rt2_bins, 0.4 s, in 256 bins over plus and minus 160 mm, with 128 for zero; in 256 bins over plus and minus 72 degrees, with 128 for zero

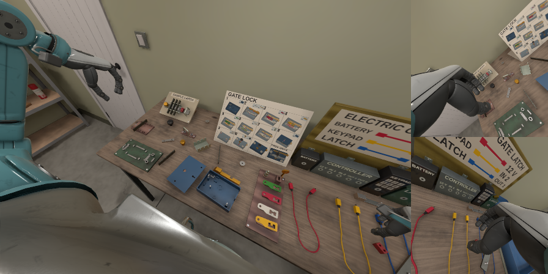R 396 -387 153, 1 0 -100, 83 -55 1, 38, tips 15 20 125, 21 74 125, 4 73 125. L 330 489 380, 0 0 -100, -100 0 0, 30, tips 15 -24 124, 21 -69 125, 4 -69 125. Base. Camera 104 35 619, 59 30 -75, 45 -89 0

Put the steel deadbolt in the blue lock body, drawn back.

0 126 127 127 128 129 126 153 128 128 128 128 128 128 128 128 128 128 128 128 128 128 128 174 128 128 128 128 128 128 128 128 128 128 128 128
